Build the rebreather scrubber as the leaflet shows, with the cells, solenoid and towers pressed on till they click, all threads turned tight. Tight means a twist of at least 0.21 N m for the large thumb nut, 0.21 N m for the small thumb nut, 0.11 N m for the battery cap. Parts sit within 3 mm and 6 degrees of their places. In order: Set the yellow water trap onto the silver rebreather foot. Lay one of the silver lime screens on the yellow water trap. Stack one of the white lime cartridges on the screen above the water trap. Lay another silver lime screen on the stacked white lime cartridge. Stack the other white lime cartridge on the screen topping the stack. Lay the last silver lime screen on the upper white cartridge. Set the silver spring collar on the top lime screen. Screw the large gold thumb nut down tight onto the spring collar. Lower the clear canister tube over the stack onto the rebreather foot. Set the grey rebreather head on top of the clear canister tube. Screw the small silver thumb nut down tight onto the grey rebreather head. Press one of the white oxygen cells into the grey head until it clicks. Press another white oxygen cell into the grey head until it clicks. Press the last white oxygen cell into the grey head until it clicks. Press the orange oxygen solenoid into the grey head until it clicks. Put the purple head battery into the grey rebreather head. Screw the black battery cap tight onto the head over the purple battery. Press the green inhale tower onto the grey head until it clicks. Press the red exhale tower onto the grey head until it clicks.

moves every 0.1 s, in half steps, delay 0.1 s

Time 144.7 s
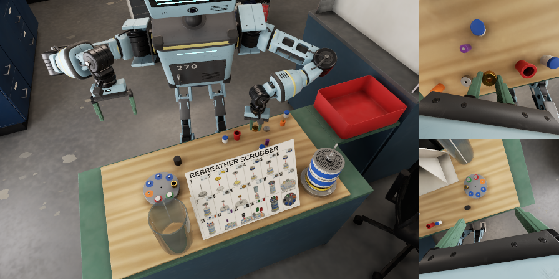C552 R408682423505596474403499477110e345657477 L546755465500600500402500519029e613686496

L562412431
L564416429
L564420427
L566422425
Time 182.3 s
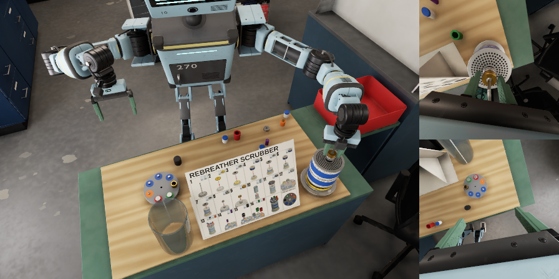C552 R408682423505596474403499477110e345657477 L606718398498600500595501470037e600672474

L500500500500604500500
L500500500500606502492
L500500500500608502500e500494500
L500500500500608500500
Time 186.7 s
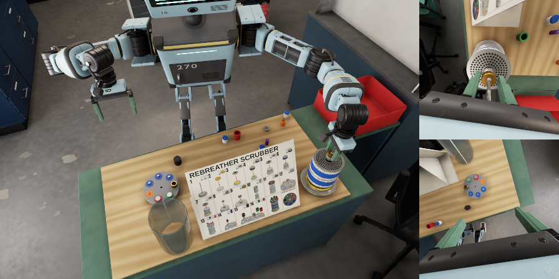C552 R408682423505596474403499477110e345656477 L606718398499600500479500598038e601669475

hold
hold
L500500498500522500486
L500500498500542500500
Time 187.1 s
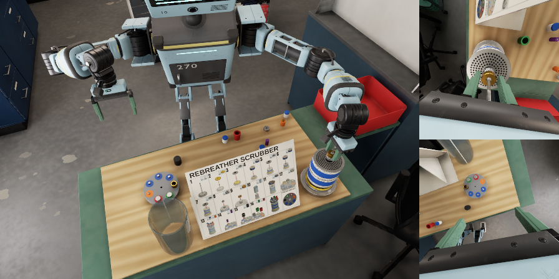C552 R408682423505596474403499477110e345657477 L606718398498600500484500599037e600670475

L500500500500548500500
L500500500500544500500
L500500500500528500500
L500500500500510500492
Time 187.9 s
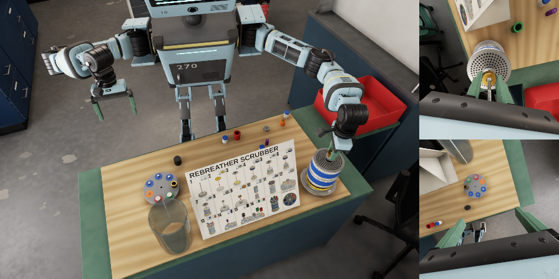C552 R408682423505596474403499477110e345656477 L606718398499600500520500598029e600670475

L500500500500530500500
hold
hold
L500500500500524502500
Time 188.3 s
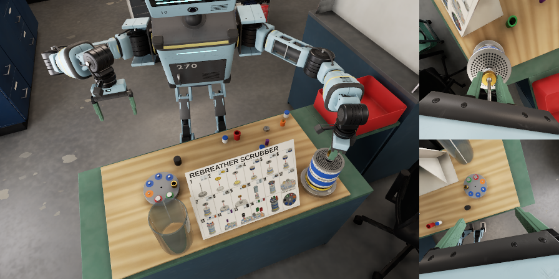C552 R408682423505596474403499477110e345656477 L606718398499600500532501595029e600670475

L500500500500542502500
L500500500500530500500
hold
L500500500500502500500
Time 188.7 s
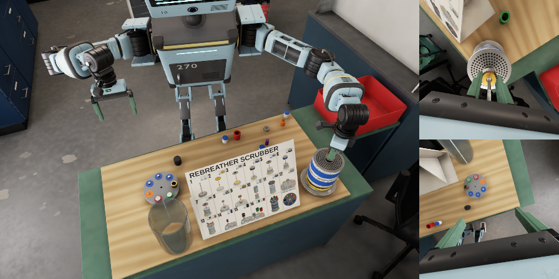C552 R408682423505596474403499477110e345657477 L606718398498600500550501587029e600670474

hold
hold
L500500500500522500500
L500500500500538500500e500492498
L500500500500528500500
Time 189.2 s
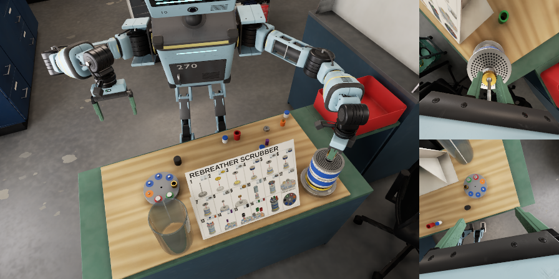C552 R408682423505596474403499477110e345657477 L606718398498600500559501581029e600669474

L500500500500512500500
hold
hold
L500500500500502500518
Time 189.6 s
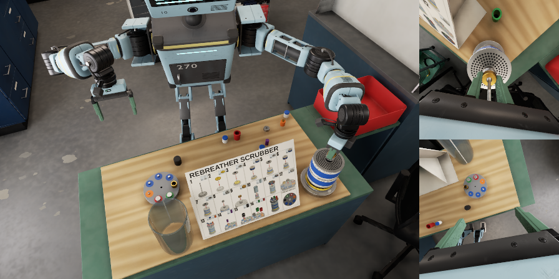C552 R408682423505596474403499477110e345657477 L606718398498600500565501576029e600669474

hold
hold
hold
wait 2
L500468500
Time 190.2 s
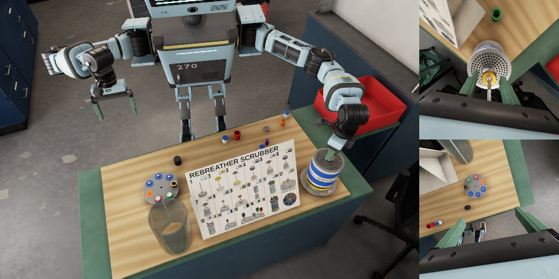C552 R408682423505596474403499477110e345657477 L606718398498600500566501575047e600669474

L500436500500492500500
L498426500500468500500
L496432502500442500500
L492438501500430500500
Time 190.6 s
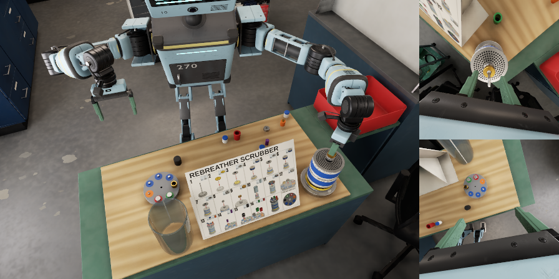C552 R408682423505596474403499477110e345657477 L606705398498600500552501585047e599663474

L488446501500428500500
L484452503500426500500e496472498
L480454502500426500500
L476460504500428500500
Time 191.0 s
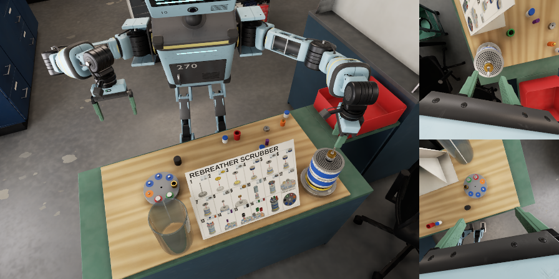C552 R408682423505596474403499477110e345657477 L603694399498600499500501600047e598658473

L471466506500428500500
L467474506500426500500
L463480505502426500500
L459488507502428500500
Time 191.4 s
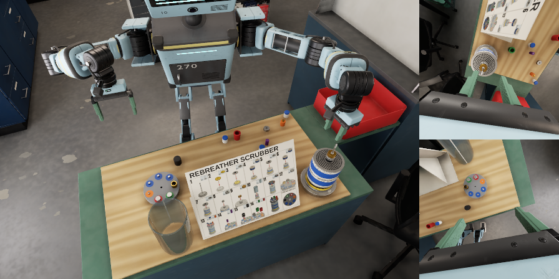C552 R408682423505596474403499477110e345657477 L597687400498600498453501588047e598657473

L459492507500428500500e502498502
L459498507500428500500e504490504
L459502507500426500500e504488504
L459506507500426500500e502496502
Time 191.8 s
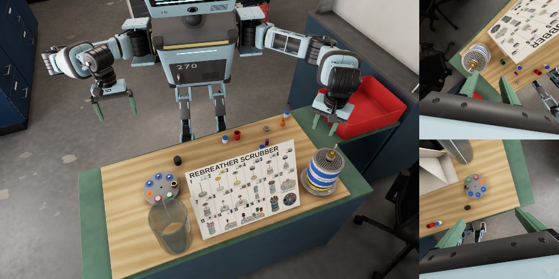C552 R408682423505596474403499477110e345657477 L587685401499600499411500545047e598655474

L459506507500428502500
L457510507500428502500
L457510507500426500500
L455510507500426500500e496500496
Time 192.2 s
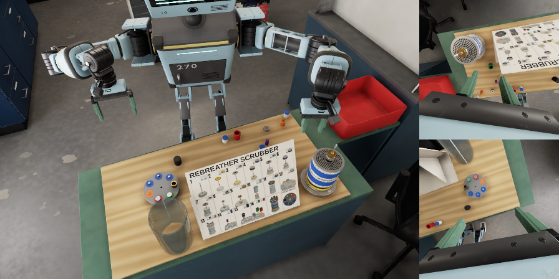C552 R408682423505596474403499477110e345657477 L578687403499600499400499492047e598656473

L453512506500428502500e494500494
L451512508500428502500e494504494
L449512508500428500500e492502493
L451512508500436500500
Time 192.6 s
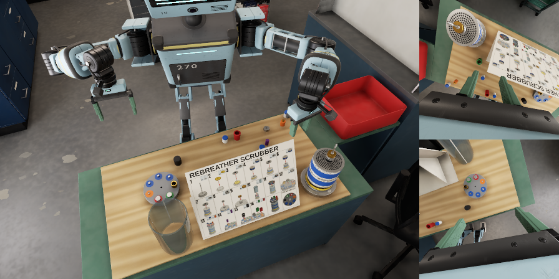C552 R408682423505596474403499477110e345657477 L569689404499600499416499446047e597657472

L457512507500446502500
L465510505500458502500
L474506504500472500500
L484502503500486500500
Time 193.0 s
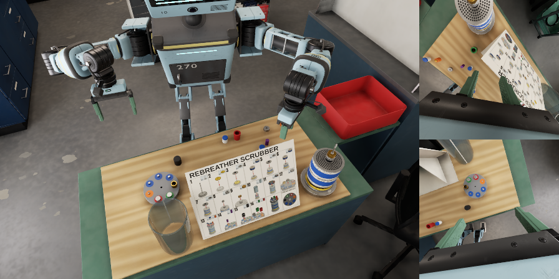C552 R408682423505596474403499477110e345657477 L559692406499600499447499416047e595658470

hold
hold
hold
B502500497
B507498486
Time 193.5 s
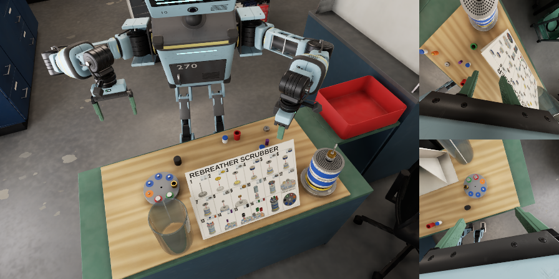C552 R408682423505596474403499477110e345657477 L557692406499600499450499414047e594658469

B515496471
B523494457
B529493446
B533491437
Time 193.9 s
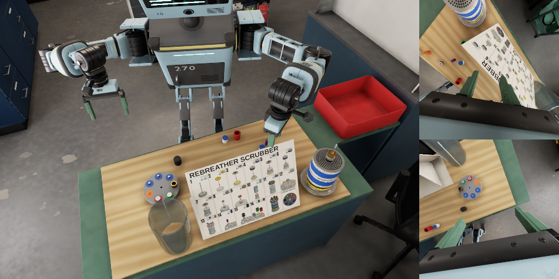C552 R398681423503596473401499485110e339657482 L545692394499600499443499418047e587658455

B536490431
L498500500 B538490429
B537490431
B534490435
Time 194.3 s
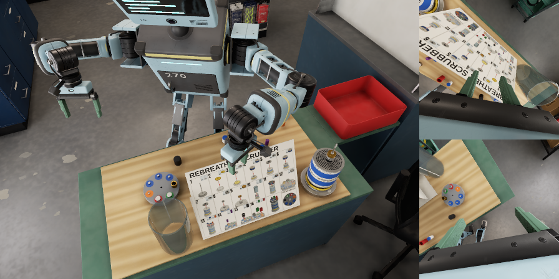C552 R368682426497596473400499508110e323657499 L504692364499600500426499433047e556658410

B529492443
B524494454
B517496467
B509498482
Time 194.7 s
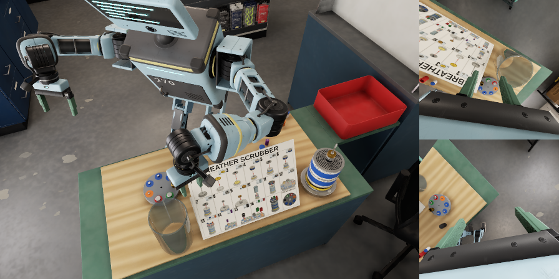C552 R347682433493596474403500524110e316657510 L472692349499600500416499446047e533658388

hold
hold
hold
hold
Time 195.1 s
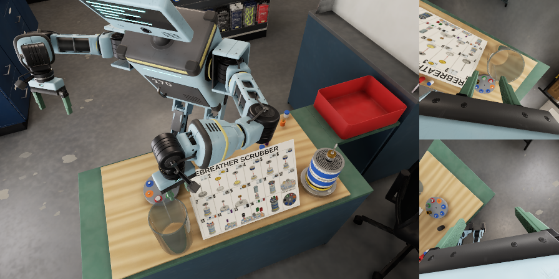C552 R346681434492596474403499526110e316657511 L469692349499600500415499448047e532658388

hold
hold
hold
L501554502500500500488
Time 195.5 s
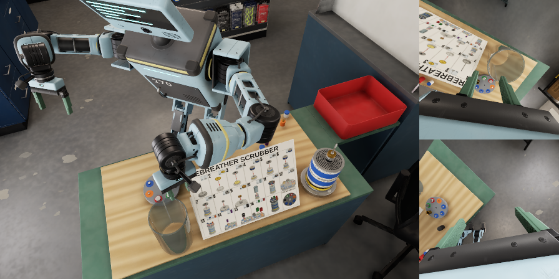C552 R345682434492596474403499526110e316657511 L469692348499600500415499448047e532658387

L500602504502498499500
L501586502
L500538500
L501512502
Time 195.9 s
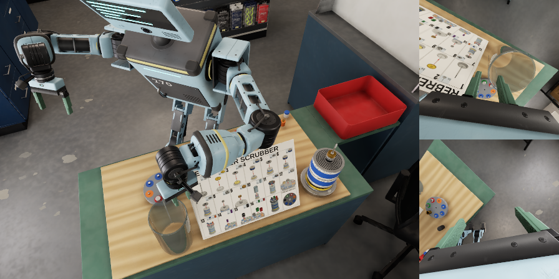C552 R345682433492596475403499526110e316657511 L469707349499600501415500447035e534665387

L501506502
hold
hold
hold
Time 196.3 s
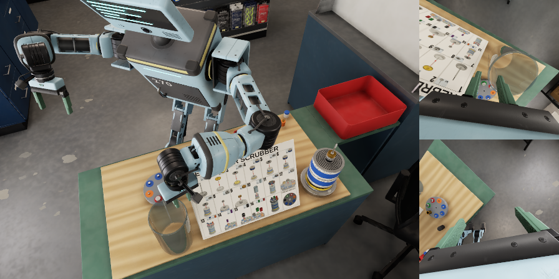C552 R345682434492596474403499526110e316657511 L469709349499600501415500447035e534666387

hold
L498518501
L498540501499498503500
L501554502e510518502
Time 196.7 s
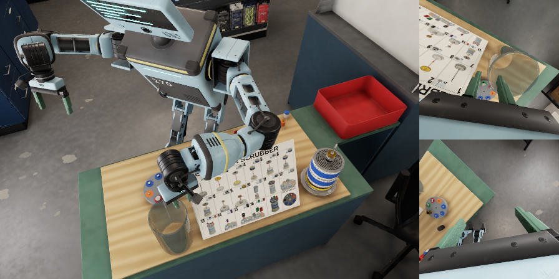C552 R345682434492596474403499526110e316657511 L468711349499600501415499447035e534666387

L502556499
L500548500
L500538500
L500522500
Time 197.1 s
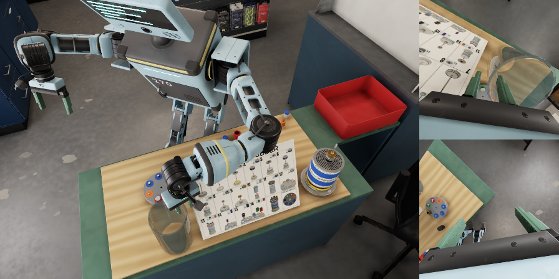C552 R345682434492596474403499526110e316656511 L469722349498600500416499446035e535671388

L500510500
L500502500
hold
hold
L500500500500500500466
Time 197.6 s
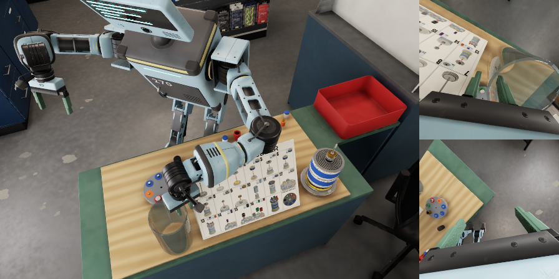C552 R345682434492596474403499526110e316656511 L469724349498600500416499446035e536672388

hold
hold
hold
hold
